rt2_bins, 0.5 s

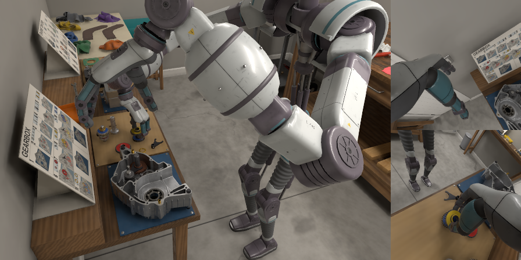R 625 -218 59, 9 -20 -98, -42 88 -22, 39, tips 22 27 153, 30 86 154, 6 86 154. L 730 302 522, 0 0 -100, -100 0 0, 119, tips 22 14 152, 30 -130 154, 6 -130 154. Base. Camera 773 871 895, -29 -74 -61, -94 35 3

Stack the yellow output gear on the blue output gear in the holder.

0 127 128 124 123 127 128 203 128 128 128 128 128 128 128 128 128 128 128 128 128 128 128 0 128 128 128 128 128 128 128 128 128 128 128 128
